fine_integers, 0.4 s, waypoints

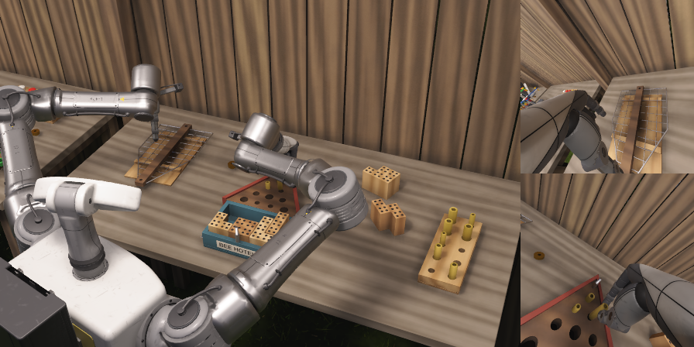R 710 38 119, 2 0 -100, 99 10 2, 1, tips 16 38 134, 17 62 135, 7 48 67, -12 47 60. L 620 433 172, 0 -1 -100, -48 -88 1, 66, tips 9 5 134, 16 -107 136, 7 -47 80, -11 -44 71. Base. Camera -431 -839 1188, 62 51 -60, 61 -79 -4
71031,3800,11903,20975,23228,238,110,1645,3765,13389,1723,6161,13493,744,4829,6747,-1157,4696,6022,61971,43333,17237,30362,-7836,-30,6582,946,516,13396,1646,-10708,13554,710,-4665,8014,-1067,-4376,7140,0,0,0

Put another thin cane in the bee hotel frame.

71241,3603,11494,21076,23341,353,0,1745,5266,12889,2028,4613,12851,739,4832,6764,-1157,4692,6030,61979,43308,17243,30360,-7837,-28,6579,916,590,13387,1651,-10711,13553,712,-4666,8024,-1069,-4375,7150,7,-7,0
